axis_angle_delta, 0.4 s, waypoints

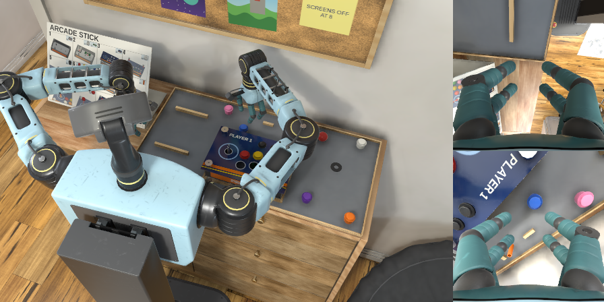R 568 -158 120, -1 0 -100, 74 68 -1, 44, tips 19 -30 131, 19 30 131, -19 30 131, -19 -30 131. L 384 179 161, 0 0 -100, -100 0 0, 34, tips 18 25 131, 19 -25 131, -19 -25 131, -19 25 131. Base. Camera -392 -354 1227, 57 17 -81, 26 -96 -1

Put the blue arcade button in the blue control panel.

right position: 1.2 1.1 -8.4; rotation: 0.01 -0.11 0.99 7.7; gripper: 4.4; thumb: 0.0 0.0 0.0; index: 0.0 0.1 0.0; middle: 0.0 0.0 0.0; ring: 0.0 0.0 0.0
left position: 0.0 0.0 0.0; rotation: -0.78 0.62 0.09 0.1; index: 0.0 0.0 0.0; middle: 0.0 0.0 0.0; ring: 0.0 0.0 0.0
base: 0.0 0.0 0.0
